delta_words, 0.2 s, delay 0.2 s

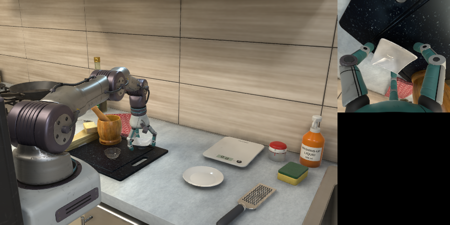R -104 497 1131, 3 99 10, -98 1 19, 84, tips 0 -49 123, 42 24 123, -42 24 123. Camera 526, 0 31 95, 100 -1 0

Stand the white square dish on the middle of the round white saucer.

R down 1 tipaway 0 close 10t500505500i493496500m507496500
